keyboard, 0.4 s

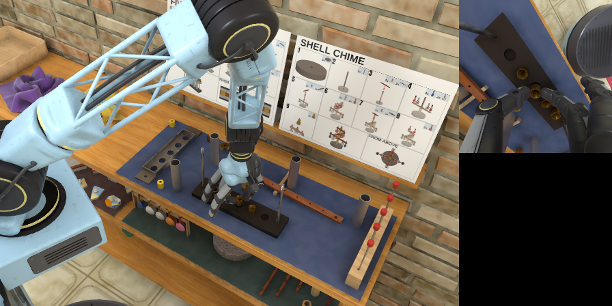R 43 1013 856, 0 100 0, -94 0 -33, 18, tips 0 -22 175, 30 94 176, 0 19 177, -30 97 176. Camera 1078, 1 70 72, 100 -1 0

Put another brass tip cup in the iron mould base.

> f3 w1 x15
